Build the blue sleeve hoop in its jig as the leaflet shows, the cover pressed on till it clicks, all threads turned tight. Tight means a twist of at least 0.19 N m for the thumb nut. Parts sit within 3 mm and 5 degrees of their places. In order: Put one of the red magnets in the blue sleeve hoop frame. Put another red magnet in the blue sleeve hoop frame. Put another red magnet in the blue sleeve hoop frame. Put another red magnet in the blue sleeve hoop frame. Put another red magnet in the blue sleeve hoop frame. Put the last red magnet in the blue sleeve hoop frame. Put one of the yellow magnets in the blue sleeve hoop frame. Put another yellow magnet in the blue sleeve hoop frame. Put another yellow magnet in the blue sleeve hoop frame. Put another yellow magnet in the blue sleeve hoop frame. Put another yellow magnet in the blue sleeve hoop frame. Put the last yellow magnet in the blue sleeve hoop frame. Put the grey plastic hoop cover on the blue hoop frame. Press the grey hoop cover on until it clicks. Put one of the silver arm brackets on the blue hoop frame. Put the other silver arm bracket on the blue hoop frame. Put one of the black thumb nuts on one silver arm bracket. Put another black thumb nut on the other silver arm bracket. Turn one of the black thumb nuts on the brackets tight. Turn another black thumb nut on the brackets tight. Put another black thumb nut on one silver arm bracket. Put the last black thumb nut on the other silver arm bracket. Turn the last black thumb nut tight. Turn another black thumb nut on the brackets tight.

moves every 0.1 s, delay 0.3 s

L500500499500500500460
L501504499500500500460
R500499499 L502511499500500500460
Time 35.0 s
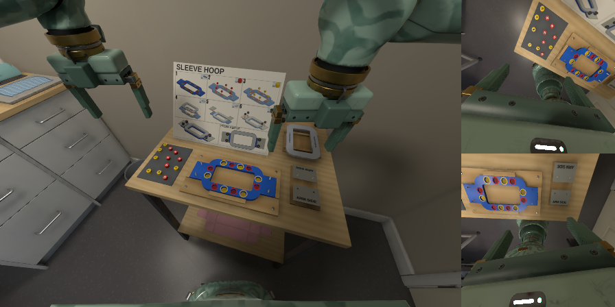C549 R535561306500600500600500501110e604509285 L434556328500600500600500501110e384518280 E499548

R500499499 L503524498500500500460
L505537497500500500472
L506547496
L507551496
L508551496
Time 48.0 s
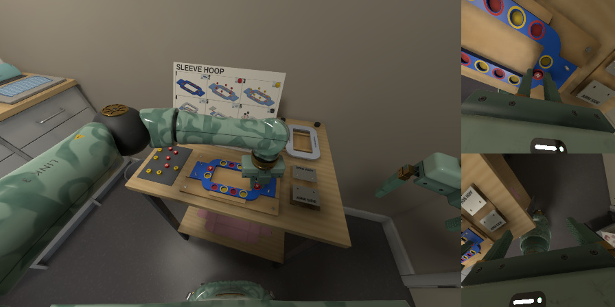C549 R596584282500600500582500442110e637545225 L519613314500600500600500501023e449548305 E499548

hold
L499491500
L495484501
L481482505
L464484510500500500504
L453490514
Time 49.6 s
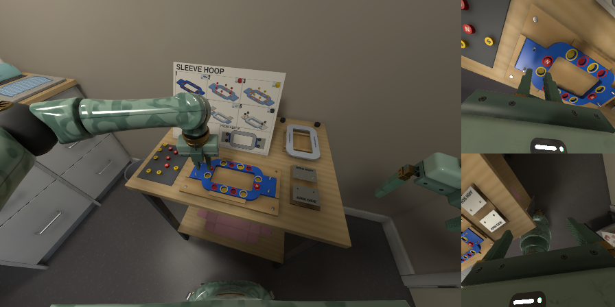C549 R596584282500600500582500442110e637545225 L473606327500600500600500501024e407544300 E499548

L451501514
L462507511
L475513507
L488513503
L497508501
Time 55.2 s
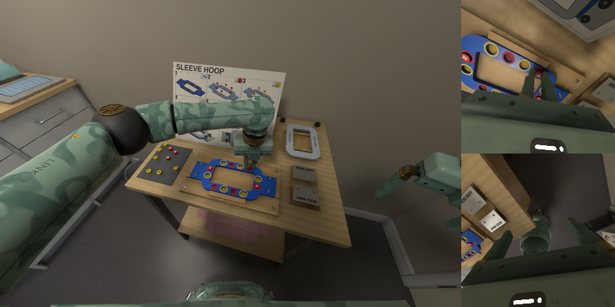C549 R596584282500600500582500442110e637545225 L514612332500600500600500501014e448548305 E499548

hold
hold
hold
hold
L498491500
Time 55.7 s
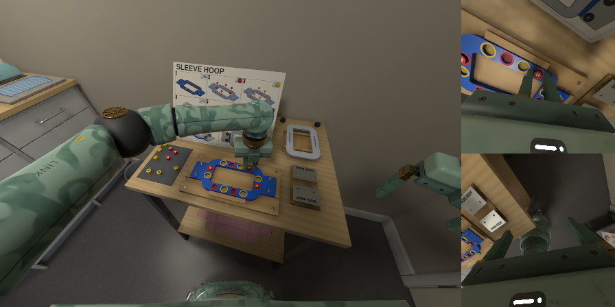C549 R596584282500600500582500442110e637545225 L515613332500600500600500501020e448549305 E499548

L494484502
L479482506
L463485511500500500505
L451491515
L447497515
L446500515
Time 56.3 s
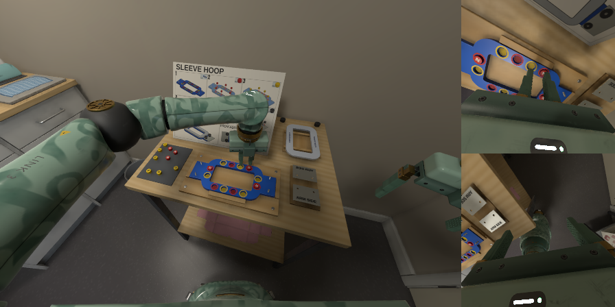C549 R596584282500600500582500442110e637545225 L508607334500600500600500501020e444546306 E499548

L447500516
L447500516
L447499516
L446499516
L446499516
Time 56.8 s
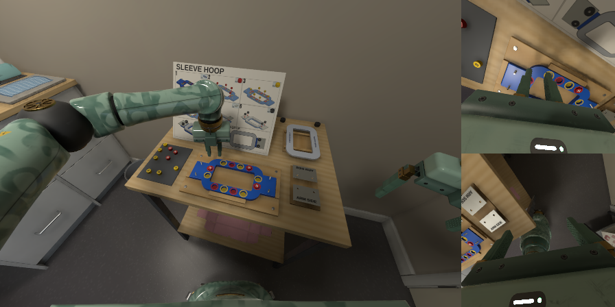C549 R596584282500600500582500442110e637545225 L481606342500600500600500501025e422545305 E499548

L447500516
L449501516
L459507512
L473513508
L487513504
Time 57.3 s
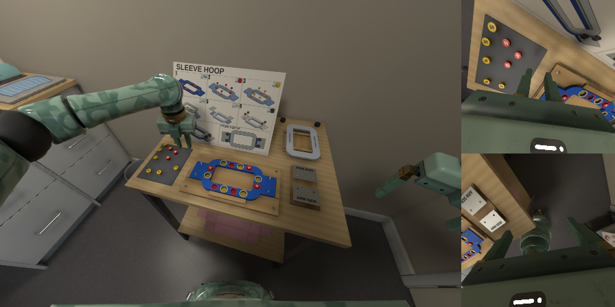C549 R596584282500600500582500442110e637545225 L452606351500600500600500501025e405546299 E499548

L496508501
L500503500
hold
hold
L500500499
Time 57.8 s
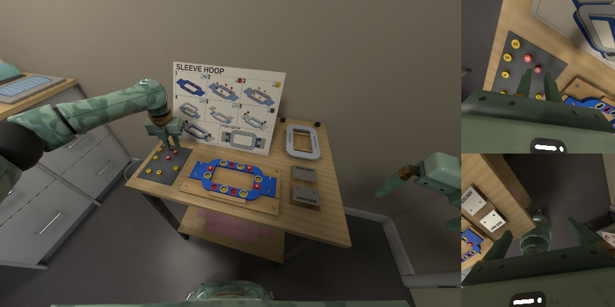C549 R596584282500600500582500442110e637545225 L442611354500600500600500501025e400549296 E499548

L500501499
L500506499
L500511499
L500514499
L500512499
L500507500
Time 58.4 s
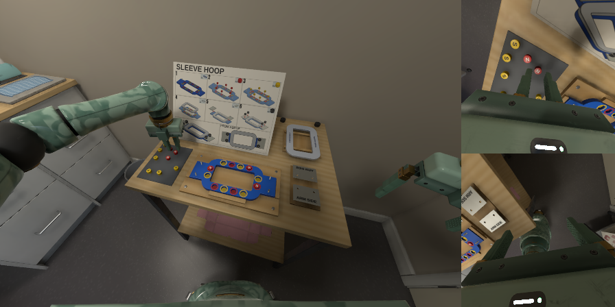C549 R596584282500600500582500442110e637545225 L442613354500600500600500501025e400550296 E499548

hold
hold
L499499499500500500486
hold
hold
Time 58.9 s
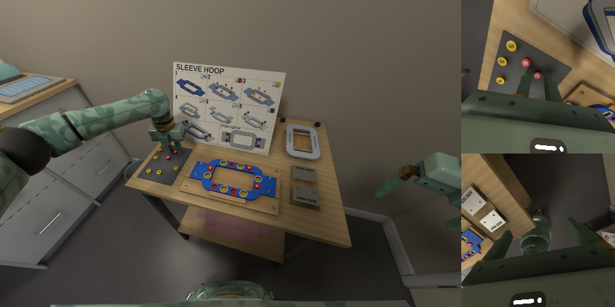C549 R596584282500600500582500442110e637545225 L442617354500600500600500501025e401553296 E499548

hold
hold
L500500500500500500496
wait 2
L500491500
L502481498
L509471492
L518468485
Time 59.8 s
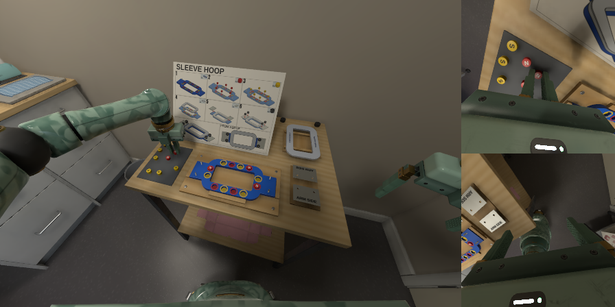C549 R596584282500600500582500442110e637545225 L442617354500600500600500501014e401553296 E499548

L531478476
L541492468
L545499465
L545499465
L546500464
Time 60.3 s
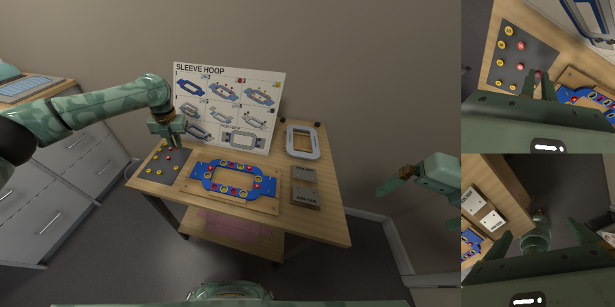C549 R596584282500600500582500442110e637545225 L450605348500600500600500501014e400546296 E499548

L545500464
L545500465e525499510
L545500465e529500510
L545500465
L543500466
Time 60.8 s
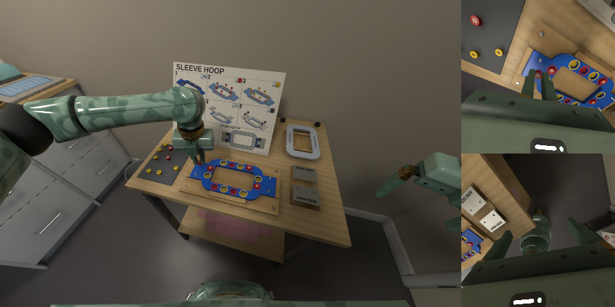C549 R596584282500600500582500442110e637545225 L474605330499600500600501501014e408543301 E499548

L536504471
L527507479
L515507489
L505506496
L500504499
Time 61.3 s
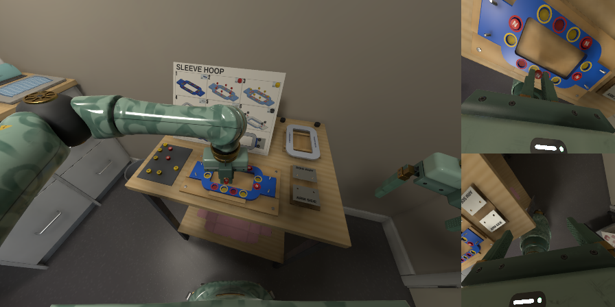C549 R596584282500600500582500442110e637545225 L496606312499600500600501501014e425542306 E499548

hold
hold
hold
L500505499
L500509499
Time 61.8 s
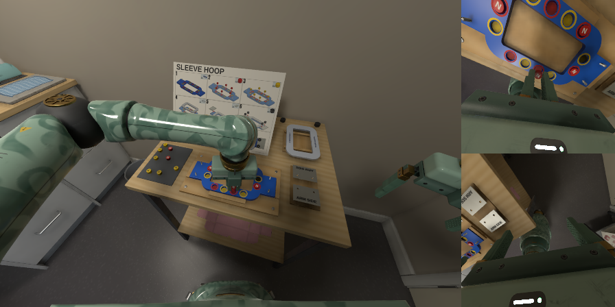C549 R596584282500600500582500442110e637545225 L500609310500600500600500501014e429544306 E499548

L500510499
L500508500
L500505500
L500502500500500500510
L500500499500500500506
hold
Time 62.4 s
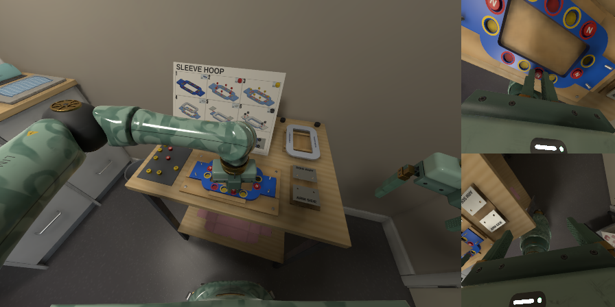C549 R596584282500600500582500442110e637545225 L500612309500600500600500501014e429547306 E499548

hold
hold
hold
L499492501
L495484503
L482482510e482491498
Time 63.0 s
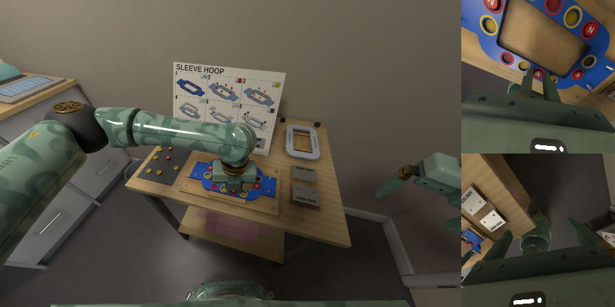C549 R596584282500600500582500442110e637545225 L500613309500600500600500501020e430547306 E499548

L468485518500500500505e469495495
L457491524
L454496527
L453500528
L452500528
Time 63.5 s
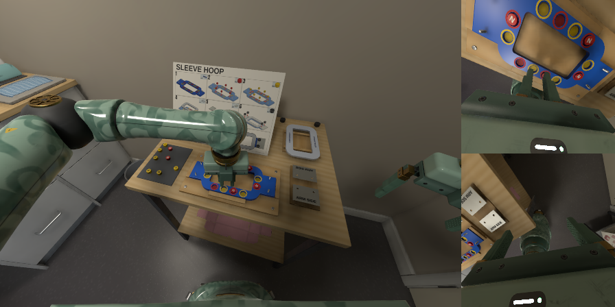C549 R596584282500600500582500442110e637545225 L493607314500600500600500501024e422543305 E499548

L452500528
L453499527
L453499527
L453500528
L452500528
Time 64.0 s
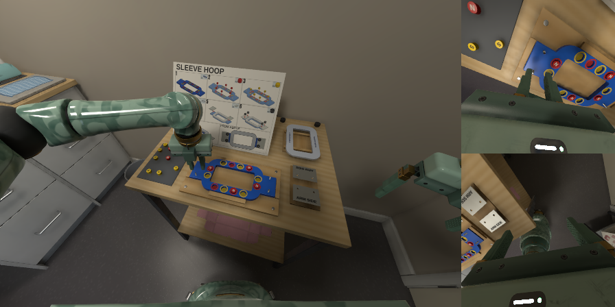C549 R596584282500600500582500442110e637545225 L468606328500600500600500501025e403544298 E499548

L455501526
L465507520
L478513513
L489513506
L497509502
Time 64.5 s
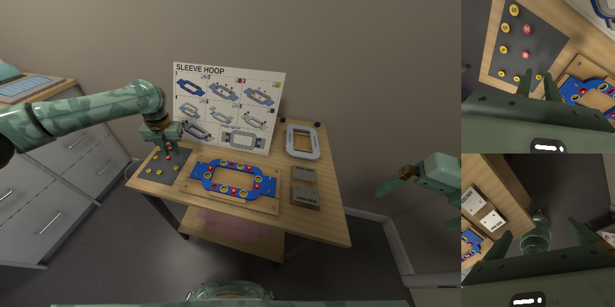C549 R596584282500600500582500442110e637545225 L443606343500600499600500501025e393545292 E499548

hold
hold
hold
L499506500
L499512500
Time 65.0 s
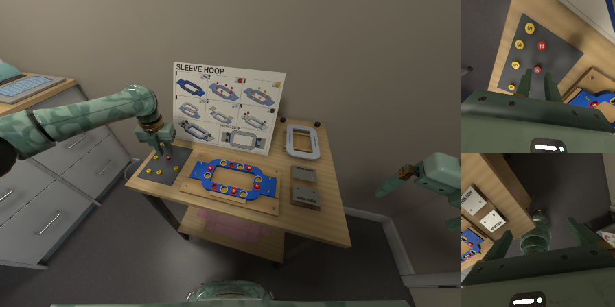C549 R596584282500600500582500442110e637545225 L437612346500600500600500501025e392549291 E499548

L500514500
L500511500
L500506500
hold
hold
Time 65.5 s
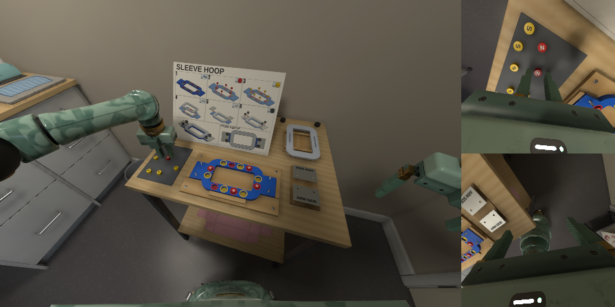C549 R596584282500600500582500442110e637545225 L437616346500600500600500501025e392551291 E499548

L500500499500500500486
hold
hold
hold
L500499500500500500496
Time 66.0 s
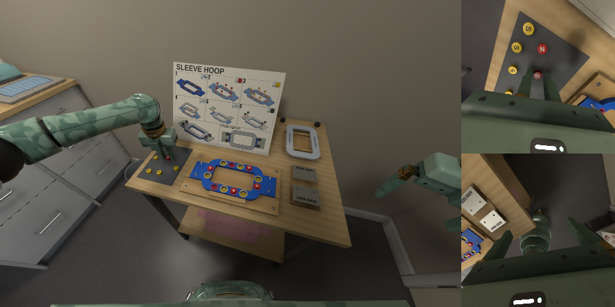C549 R596584282500600500582500442110e637545225 L437617347500600500600500501015e393552291 E499548

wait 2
L500493499
L501484499
L507473498
L516467497
L531477494
L543491492
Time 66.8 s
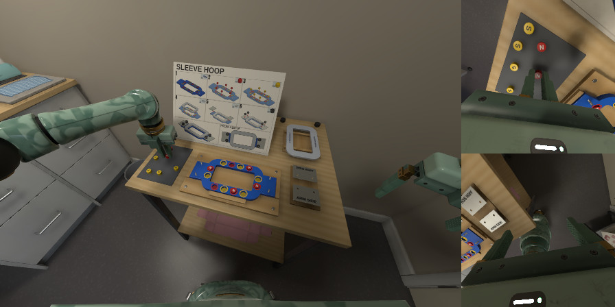C549 R596584282500600500582500442110e637545225 L437613346500600500600500501014e392550291 E499548

L550498491
L552499492
L552500491
L550500491
L550499491e535502512
